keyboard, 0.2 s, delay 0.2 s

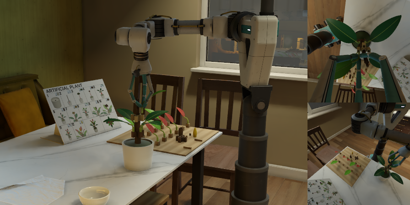R -44 419 1825, 2 98 20, -74 -12 66, 4, tips 0 -8 199, 8 4 199, -7 4 199. Base. Camera 698, 0 22 98, 100 -1 0

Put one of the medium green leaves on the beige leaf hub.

> d1 w1 x4
